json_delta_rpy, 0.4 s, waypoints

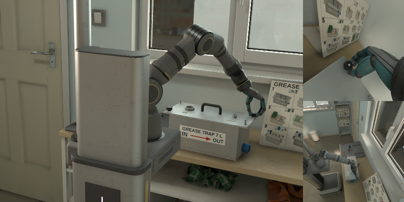R 526 -294 169, 0 1 -100, 16 -99 -1, 16, tips 7 25 104, 17 53 104, 3 53 104. Base. Camera -1174 -562 692, 88 38 -28, 40 -91 3

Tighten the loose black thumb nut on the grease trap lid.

{"arm": {"position": {"x": 4.3, "y": 3.2, "z": 0.7}, "rotation": {"roll": -0.3, "pitch": 0.2, "yaw": -14.3}, "grip": 0.05, "thumb": {"thumb_x": 10.7, "thumb_y": 7.2, "thumb_z": -1.5}, "index": {"index_x": 0.0, "index_y": -1.8, "index_z": -0.4}, "middle": {"middle_x": 0.0, "middle_y": 2.5, "middle_z": 0.5}}, "base": {"forward": 0.2, "left": -0.1, "turn_left": 0.0}}
